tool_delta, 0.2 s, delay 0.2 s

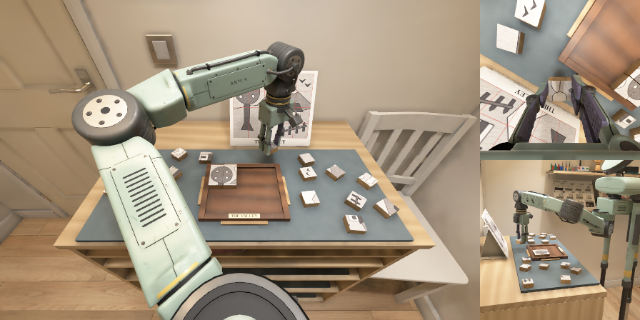R 99 387 461, 0 100 0, -83 0 -56, 39. Base. Head 0 45. Camera 468, 0 70 71, 100 0 0

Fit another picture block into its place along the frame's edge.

R509577500500500420492 B500500500 E500500
